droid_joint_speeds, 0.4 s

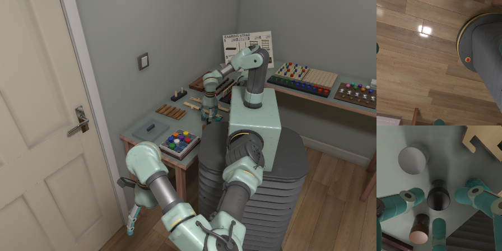R joints 53 104 -77 139 -125 81 32, 221 -442 56, 0 0 -100, -96 29 0, 41, tips 0 -28 146, 25 15 147, -25 14 146. L joints 133 82 -105 126 -121 138 -75, 306 402 266, 0 0 -100, 35 -94 0, 142, tips 0 82 147, 71 -41 147, -71 -41 147. Torso joints 335. Base. Camera 107 863 966, 15 -79 -60, -99 -17 -2

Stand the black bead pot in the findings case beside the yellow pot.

[-0.03, -0.04, -0.01, -0.02, -0.04, 0.01, 0.03, 0.71, 0.000, 0.000, 0.000, 0.000, 0.000, 0.000, 0.000, 0.000, 0.000, 0.00, 0.00, 0.00, 0.00, 0.00, 0.00, 0.00, 0.00, 0.000, 0.000, 0.000, 0.000, 0.000, 0.000, 0.000, 0.000, 0.000, 0.000, 0.000, 0.000, 0.000]
